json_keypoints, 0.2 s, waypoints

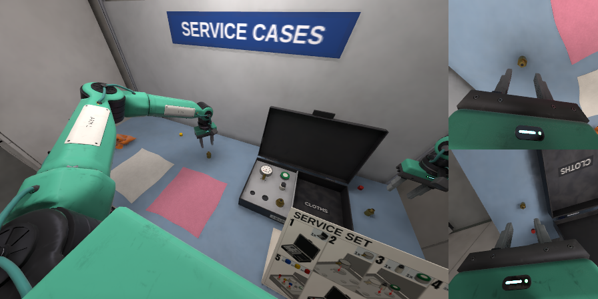R 663 -407 194, 0 -1 -100, 14 99 -1, 45. L 666 403 108, 1 1 -100, -77 64 0, 48. Base. Head 26 43. Camera 131 36 669, 66 32 -69, 43 -90 0
{"right": {"points": [663.6, -406.1, 313.7, 658.5, -439.2, 193.9, 667.5, -374.5, 193.5]}, "left": {"points": [664.6, 402.3, 227.9, 639.7, 424.7, 107.8, 691.7, 381.1, 108.0]}, "base": [0.0, 0.0, 0.000], "head": [0.449, 0.751]}

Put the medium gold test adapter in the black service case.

{"right": {"points": [663.9, -406.6, 307.7, 658.8, -439.6, 187.9, 667.8, -374.9, 187.5]}, "left": {"points": [665.3, 401.0, 222.9, 640.3, 423.4, 102.8, 692.3, 379.8, 103.0]}, "base": [0.0, -0.5, 0.000], "head": [0.449, 0.753]}
